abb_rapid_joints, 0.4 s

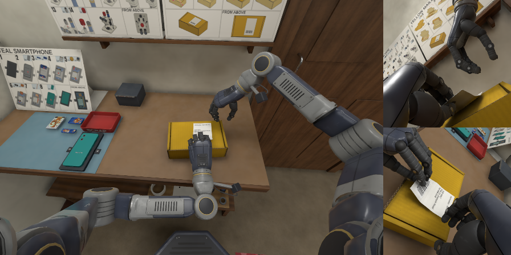R joints 35 79 -74 70 99 -82 -55, 541 -128 131, 0 -9 -100, 5 100 -9, 30, tips 15 25 125, 21 69 125, 4 69 125, -13 69 122, -27 72 110. L joints 13 31 -102 93 110 92 -87, 462 -45 97, 89 4 -46, -46 -2 -89, 0, tips 15 -41 123, 21 -52 125, 4 -51 125, -12 -48 121, -28 -48 109. Torso joints 549. Base. Head 0 50. Camera 111 -2 586, 64 0 -77, 0 -100 0
T_ROB_R: MoveAbsJ [34.9,78.7,-73.6,70.2,99.4,-82.3,-54.6], vmax, fine, tool0;
T_ROB_R: g_MoveTo 29.6;
T_ROB_R: Set_thumb [15.0,24.7,124.6];
T_ROB_R: Set_index [20.6,69.4,125.3];
T_ROB_R: Set_middle [4.0,69.2,125.1];
T_ROB_R: Set_ring [-12.8,69.5,121.6];
T_ROB_R: Set_little [-27.4,72.0,109.7];
T_ROB_L: MoveAbsJ [12.5,30.5,-101.5,92.9,110.3,91.7,-86.9], vmax, fine, tool0;
T_ROB_L: g_MoveTo 0.0;
T_ROB_L: Set_thumb [15.2,-40.9,123.3];
T_ROB_L: Set_index [21.1,-52.0,124.7];
T_ROB_L: Set_middle [4.1,-51.5,125.2];
T_ROB_L: Set_ring [-12.4,-48.3,120.6];
T_ROB_L: Set_little [-27.7,-48.5,109.4];
Set_torso [548.7];
Set_base [0.0,0.0,0.0];
Set_head [-0.1,49.9];

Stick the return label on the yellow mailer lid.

T_ROB_R: MoveAbsJ [30.1,74.7,-77.4,74.2,94.9,-75.2,-47.9], vmax, fine, tool0;
T_ROB_R: g_MoveTo 30.0;
T_ROB_R: Set_thumb [15.1,24.4,124.7];
T_ROB_R: Set_index [20.5,69.6,125.3];
T_ROB_R: Set_middle [4.1,69.4,125.2];
T_ROB_R: Set_little [-27.4,71.9,109.7];
T_ROB_L: MoveAbsJ [12.4,30.4,-101.4,92.7,110.4,91.7,-86.9], vmax, fine, tool0;
T_ROB_L: Set_thumb [16.2,-51.7,119.4];
T_ROB_L: Set_index [20.5,-45.5,122.0];
T_ROB_L: Set_middle [4.3,-48.1,123.6];
Set_base [-0.1,0.0,0.0];
